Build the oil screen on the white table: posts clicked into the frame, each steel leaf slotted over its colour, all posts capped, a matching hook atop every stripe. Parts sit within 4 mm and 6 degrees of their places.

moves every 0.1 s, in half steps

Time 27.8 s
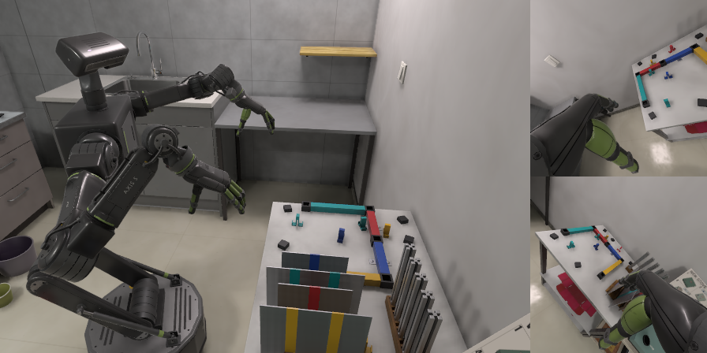C530 R470618422500600500598500519096t515488623i521606624m504606625r487607622l472604602e401618379 L492614529500600501402500482096t515512623i521394624m504394625r487393622l472396602e436590591

R496498502 L496498502
B501500498
B503501491
L499498502 B506503482
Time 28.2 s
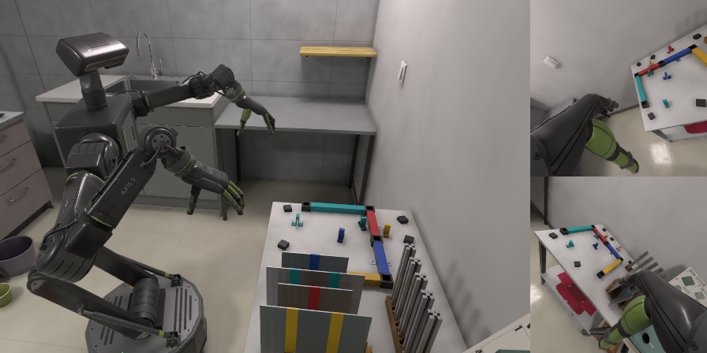C530 R468618420500600500599500517096t515488623i521606624m504606625r487607622l472604602e400618379 L493614527500600501401500483096t515512623i521394624m504394625r487393622l472396602e438590591

R500498503 B510505472
B513506464
B516507455
B519508448
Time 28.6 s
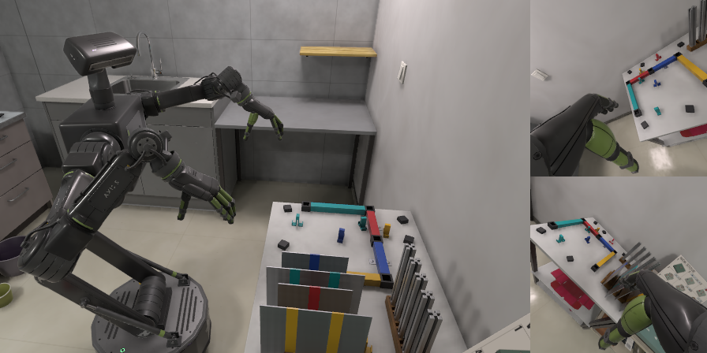C530 R463618413500600500600500505096t515488623i521606624m504606625r487607622l472604602e391617379 L500614515500600501400500495096t515512623i521394624m504394625r487393622l472396602e451590586

B522509441
B524509435
B526510429
B527510424
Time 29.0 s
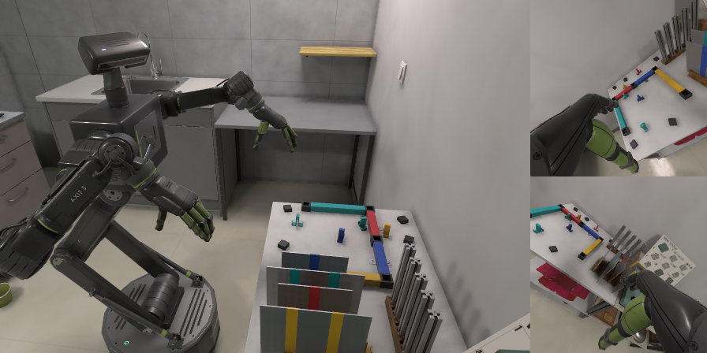C530 R452618400500600500599500485096t515488623i521606624m504606625r487607622l472604602e376618382 L508614494500600501401500515096t515512623i521394624m504394625r487393622l472396602e473590573

B528511422
B530511419
B530511417
L500498503 B530511417
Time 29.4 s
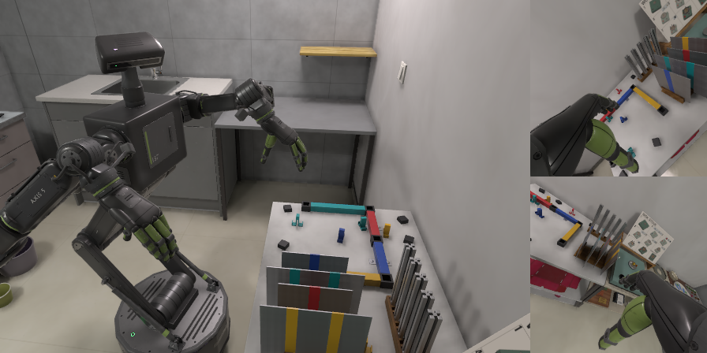C530 R436618388500600500592500462096t515488623i521606624m504606625r487607622l472604602e357618389 L513614465500600501408500538096t515512623i521394624m504394625r487393622l472396602e498590551

B530512418
B529512420
B528511422
B527510426
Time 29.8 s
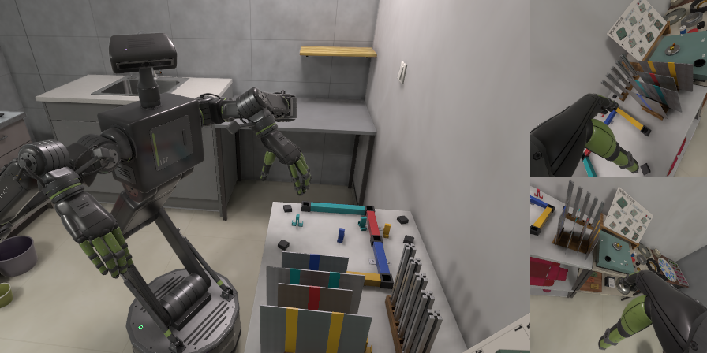C530 R417618381500600500581500441096t515488623i521606624m504606625r487607622l472604602e340618401 L510614438500600501419500559096t515512623i521394624m504394625r487393622l472396602e516590524

B526510430
B523509435
B521508442
B518507450
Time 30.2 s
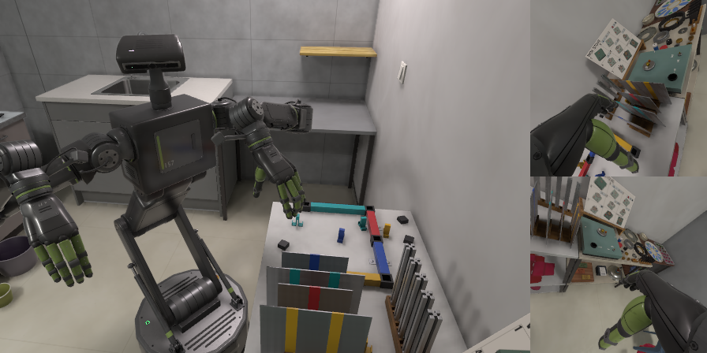C530 R402618378500600500568500427096t515488623i521606624m504606625r487607622l472604602e329618412 L504614417500600501432500573096t515512623i521394624m504394625r487393622l472396602e526590500

B516507457
B512506465
B509504474
B506502483
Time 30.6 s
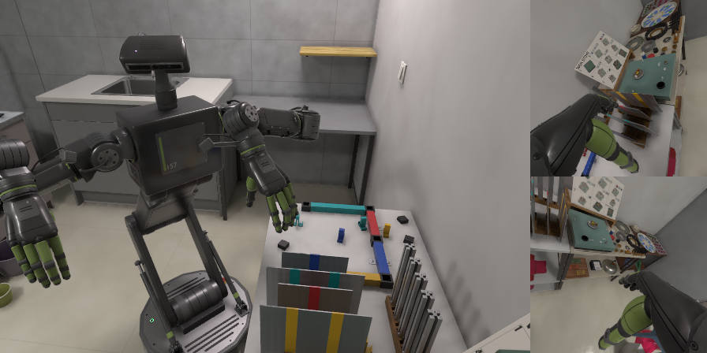C530 R394618378500600500561500421096t515488623i521606624m504606625r487607622l472604602e324618420 L499614407500600500439500579096t515512623i521394624m504394625r487393622l472396602e529590485

B503501492
hold
hold
hold
